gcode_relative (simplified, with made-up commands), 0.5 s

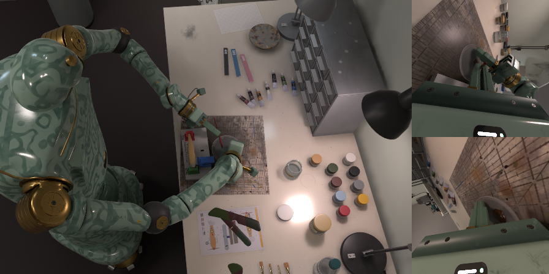R 612 79 18, 27 69 -67, -24 -62 -74, 0. L 533 116 65, 75 -48 -45, 14 -55 82, 4. Base. Camera 422 -522 1354, 5 43 -90, 100 -6 3

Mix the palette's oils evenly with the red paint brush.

T2 G91 G1 X-9.7 Y20.7 Z0.0 A0.0 B0.0 C0.0 S0.0
